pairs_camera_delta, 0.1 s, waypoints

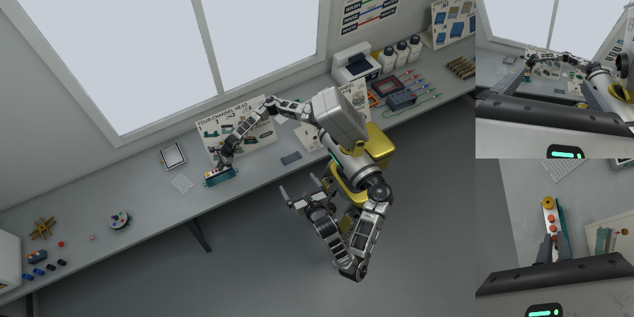R -103 51 1811, -35 66 67, -38 -75 55, 11. L 217 90 1188, -29 -61 74, 92 -38 5, 110. Base. Camera 1629, -15 -53 -83

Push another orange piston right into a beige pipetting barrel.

R: position x=+1 y=+1 z=+1 rotation rx=+0.0 ry=-0.1 rz=-0.2 grip=-11 | L: position x=+1 y=+0 z=+0
